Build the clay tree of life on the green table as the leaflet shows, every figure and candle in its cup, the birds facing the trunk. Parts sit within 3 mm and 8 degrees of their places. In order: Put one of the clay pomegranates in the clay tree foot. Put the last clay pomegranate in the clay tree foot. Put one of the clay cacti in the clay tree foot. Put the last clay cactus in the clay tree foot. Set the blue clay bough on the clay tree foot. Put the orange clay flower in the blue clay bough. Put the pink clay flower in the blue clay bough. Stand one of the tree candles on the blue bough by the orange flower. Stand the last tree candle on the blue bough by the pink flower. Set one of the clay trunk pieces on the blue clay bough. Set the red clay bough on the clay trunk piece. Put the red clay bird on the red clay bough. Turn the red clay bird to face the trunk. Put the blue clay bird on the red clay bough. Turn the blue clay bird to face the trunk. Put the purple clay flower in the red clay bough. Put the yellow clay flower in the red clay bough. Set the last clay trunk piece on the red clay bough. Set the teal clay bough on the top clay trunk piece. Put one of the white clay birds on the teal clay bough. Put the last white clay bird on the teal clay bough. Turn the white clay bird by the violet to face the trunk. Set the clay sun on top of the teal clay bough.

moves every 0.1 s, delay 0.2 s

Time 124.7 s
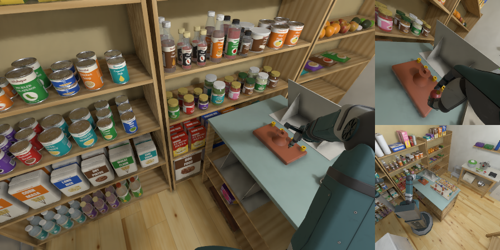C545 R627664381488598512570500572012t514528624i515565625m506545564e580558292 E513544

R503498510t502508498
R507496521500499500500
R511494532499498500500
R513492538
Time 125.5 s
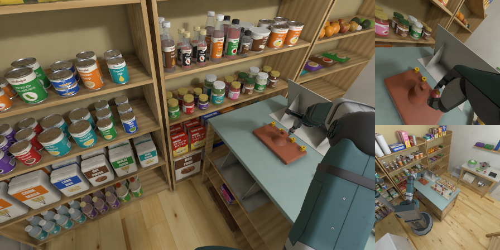C545 R633660401487599511568501574012t515528624i515565625m506545564e584567302 E513544

R515504546500499500500
R514513541500499500500
R509523526
R503528511
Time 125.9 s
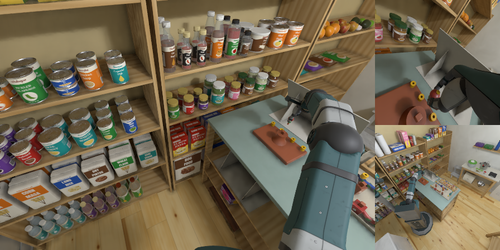C545 R639659418486599509566503575012t515528624i515565625m506545564e589585314 E513544

R500524503
R500518500
R501512500
R500508500
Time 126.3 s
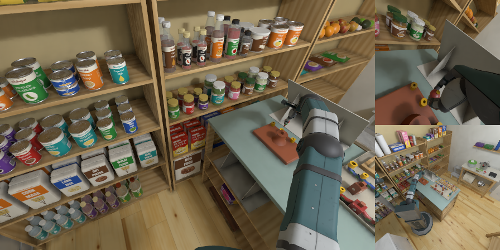C545 R641670425486599508566503575012t515528624i515565625m506545564e591600320 E513544

R500504500
R500503500
hold
R500501500
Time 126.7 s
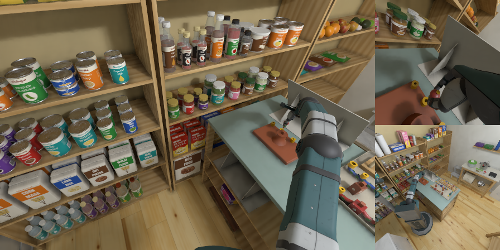C545 R641673425486599509566503575012t515528624i515565625m506545564e591602320 E513544

Rt499507498
hold
hold
R499502501500499500500
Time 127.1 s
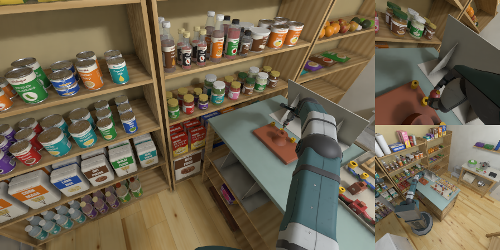C545 R641674425486599509566503575012t515527624i515565625m506545564e592602320 E513544

R497505501499498500500
R498506501
R500505501
R502506501500500500500
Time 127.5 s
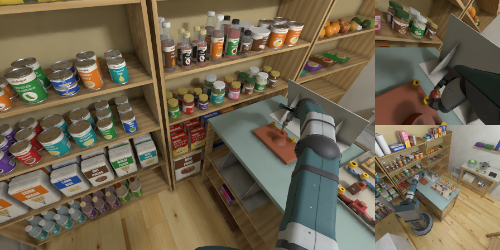C545 R641675425486599508565503576012t514527624i515565625m506545564e591603320 E513544

R503506501
R502505501
R500504500
R499503500
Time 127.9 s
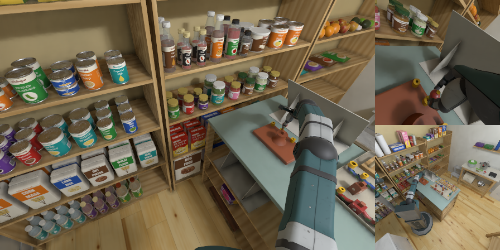C545 R641677426486599507565503576012t514527624i515565625m506545564e592606321 E513544

R500502500
R500502500t501508498
hold
hold
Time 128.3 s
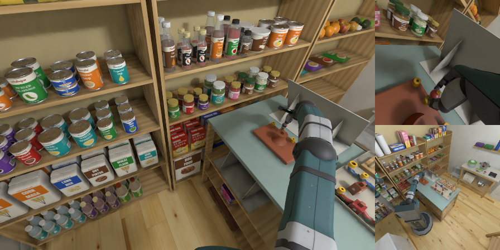C545 R641679426486599507564503576012t514527624i515565625m506545564e592607321 E513544

hold
R500503500
R500506500
R500506500
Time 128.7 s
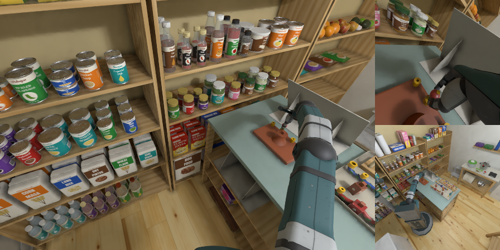C545 R641679426486599508564503576012t515528624i515565625m506545564e592607321 E513544

R500504500
R500502499
hold
hold
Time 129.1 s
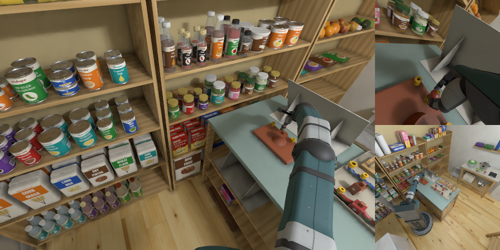C545 R641681426486599508564503576012t515528624i515565625m506545564e592608321 E513544

hold
E492502
E469508
E435515
E403523
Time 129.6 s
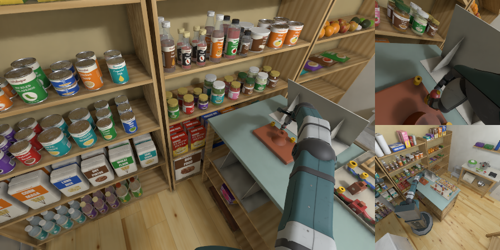C545 R640681426486599507564503577012t515528624i515565625m506545564e591608322 E513544

E383528
E380529
E395525
E426518
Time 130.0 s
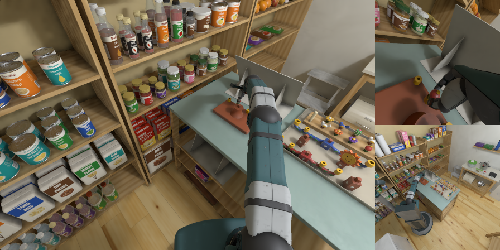C550 R567680461484599502535503594012t515528624i515565625m506545564e556606346 E494549

hold
hold
hold
hold
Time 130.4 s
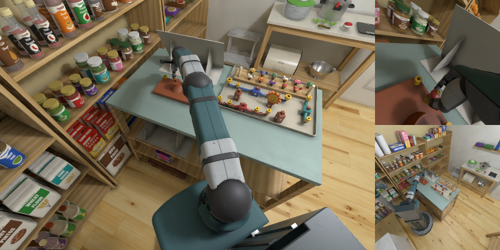C555 R482678469485599497500503600012t515528624i515565625m506545564e512604357 E473554

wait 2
Rt501507499i501493498
Rt500503499i500497499
Rt500499500i500501500
Rt500498500i500503500
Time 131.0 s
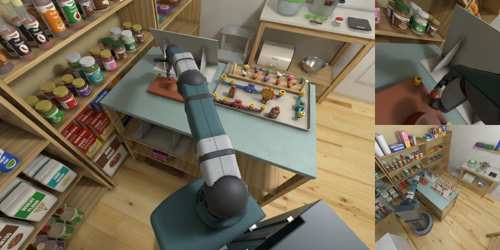C555 R474678468485599496497503600012t515528624i515565625m506545564e507604358 E471554

Rt500496500i500504500
Rt500490500i500510500m500500502
Rt500492500m500499506
Rt500495500i500506500m500498507
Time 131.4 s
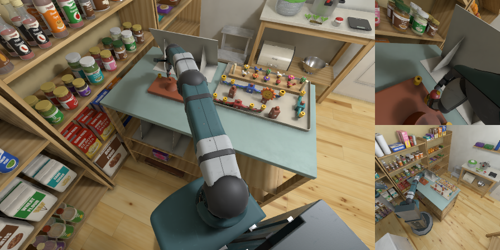C555 R474678468485599496497503600016t515525624i515567625m506545564e507604358 E471554

Rm500499507
Rm500500505
hold
R500494500
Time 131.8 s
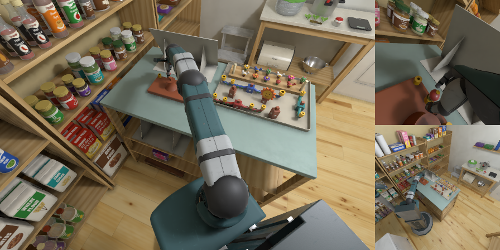C555 R474678468485599496497503600026t515518624i515576625m506543571e507604358 E471554

R500485500
R507479498500501500500
R518478494501504501500
R532482490502507502500
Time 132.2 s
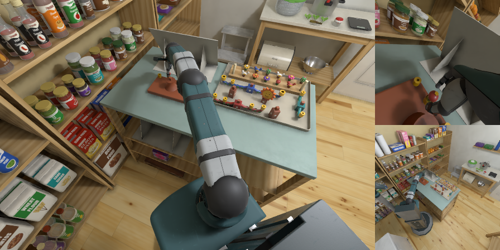C555 R474675468485599496497503600027t515518624i515576625m506544574e507603357 E471554

R545488486502509503500
R551494484502510503500
R553497483503510503500
R553499483503511503500
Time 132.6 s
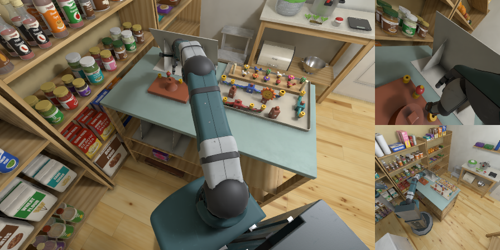C555 R486668464482598500506501600027t515518624i515576625m506544574e513587353 E471554

R553500483503511503500
R554501483503511502500
R554501483503511502500
R554501484503512503500
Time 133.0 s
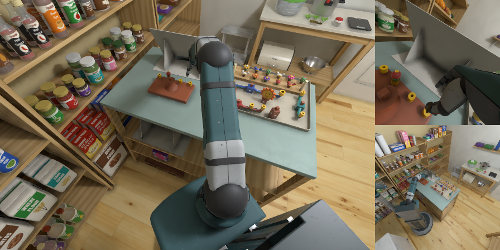C555 R505667458478597507520497598027t515518624i515576625m506544574e522574348 E471554

R554501484503512503500
R554501485503512502500
R555501487503512502500
R555501489503512502500
